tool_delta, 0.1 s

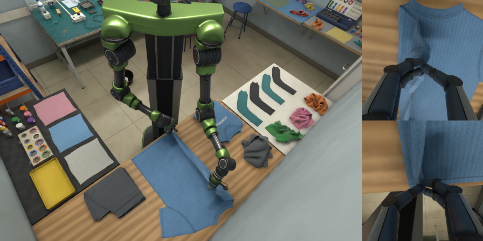R 5 1323 742, 0 100 -1, -75 0 -66, 0, tips 0 -7 142, 12 7 144, -12 7 144. L 284 1244 317, 8 99 -7, -76 1 -65, 0, tips 0 5 142, 12 -6 144, -12 -6 144. Base. Camera 2160, 6 84 54, 100 -7 0

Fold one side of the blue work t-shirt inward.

R501509507500500500500t500517491i500487494m500487495 L499530525500502499500t500485492i500512495m500512495 B500500500
